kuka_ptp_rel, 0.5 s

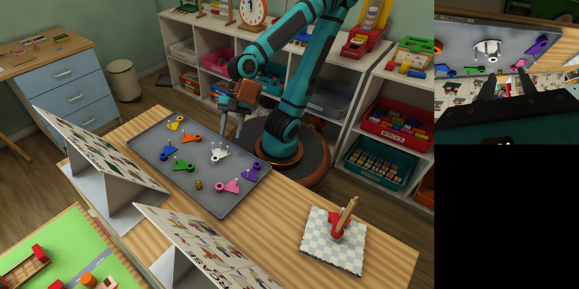R joints 52 -31 140 31 40 -49, 361 -264 109, 60 -23 -77, 36 93 0, 46. Camera 1014 -282 688, -72 -3 -69, 1 100 -6

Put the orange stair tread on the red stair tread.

PTP_REL {A1 18.45, A2 7.90, A3 -3.11, A4 10.15, A5 15.91, A6 -33.82}
